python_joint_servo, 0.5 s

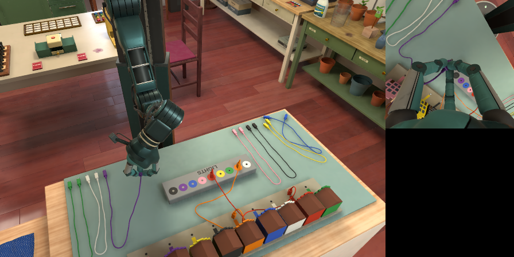R joints -24 31 97 -51 -113 -142, 493 78 1010, -14 -22 -97, -69 72 -6, 4, tips 0 -14 152, 3 2 150, -12 7 152. Torso joints 736. Base. Camera 1017 253 1708, -72 -2 -70, -2 100 0
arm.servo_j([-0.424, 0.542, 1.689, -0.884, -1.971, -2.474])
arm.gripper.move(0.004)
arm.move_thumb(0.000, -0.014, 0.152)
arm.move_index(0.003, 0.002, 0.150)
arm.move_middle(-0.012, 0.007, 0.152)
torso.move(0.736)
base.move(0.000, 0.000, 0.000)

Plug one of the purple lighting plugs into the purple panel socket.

arm.servo_j([-0.617, 0.580, 1.664, -0.981, -1.912, -2.070])
arm.gripper.move(0.000)
arm.move_thumb(0.000, -0.008, 0.149)
arm.move_index(0.002, 0.001, 0.149)
arm.move_middle(-0.006, 0.002, 0.149)
